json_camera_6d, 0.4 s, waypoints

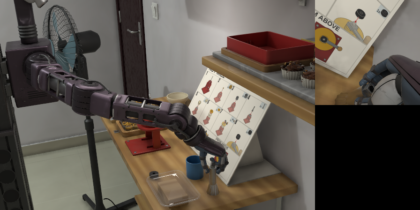R 160 185 1134, 6 93 36, 100 -8 4, 17, tips 13 23 105, 20 53 106, 5 53 106, -8 34 56, -18 32 50. Base. Camera 666, -6 -93 -36
{"arm": {"position": [0.160, 0.185, 1.134], "rotation": [-0.063, -0.358, 0.932, 0.996, -0.076, 0.038], "gripper": 0.017, "thumb": [0.013, 0.023, 0.105], "index": [0.020, 0.053, 0.106], "middle": [0.005, 0.053, 0.106], "ring": [-0.008, 0.034, 0.056], "little": [-0.018, 0.032, 0.050]}, "base": [0.000, 0.000, 0.000]}

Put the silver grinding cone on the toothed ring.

{"arm": {"position": [0.160, 0.184, 1.134], "rotation": [-0.064, -0.358, 0.932, 0.996, -0.076, 0.039], "gripper": 0.000, "thumb": [0.014, 0.042, 0.098], "index": [0.018, 0.041, 0.102], "middle": [0.005, 0.042, 0.101], "ring": [-0.008, 0.034, 0.054], "little": [-0.017, 0.033, 0.048]}, "base": [0.000, 0.000, 0.000]}
